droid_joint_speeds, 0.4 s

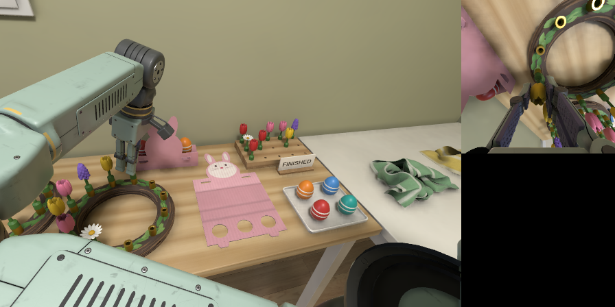R joints -40 106 83 101 88 94 89, 765 -76 91, 22 12 -97, -50 87 0, 24. Torso joints 552. Camera 311 132 455, 49 -66 -58, -77 -64 8

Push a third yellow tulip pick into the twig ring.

[-0.01, 0.00, 0.00, 0.00, 0.00, 0.00, 0.00, 0.68, 0.000]
